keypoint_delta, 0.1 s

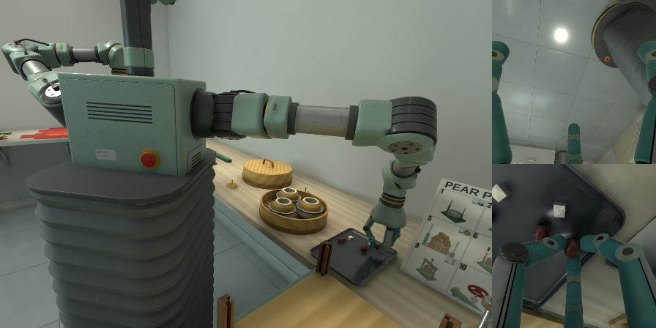R 447 452 632, 0 100 0, 67 0 -75, 18, tips 0 -18 146, 14 8 146, -14 8 146. L -495 139 991, 0 100 0, 99 0 -14, 142, tips 0 82 147, 71 -41 147, -71 -41 147. Base. Camera 490, 2 30 95, 100 -5 0

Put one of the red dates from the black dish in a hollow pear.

R488442514511499489490499510t500501500i497498499m503498499 L500500500499500500499500500 B500500500
